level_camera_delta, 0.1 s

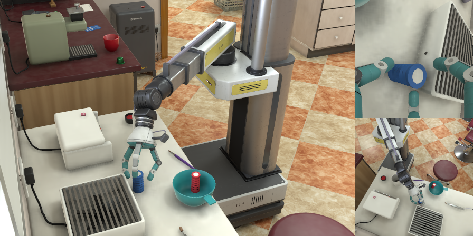R -112 870 1028, -10 68 -73, -90 -36 -22, 65, tips 0 -41 146, 35 20 146, -35 20 147. Camera 929, 1 54 84, 100 -1 0

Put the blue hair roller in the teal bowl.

R500514500498500500501t500501500i500500500m500500500
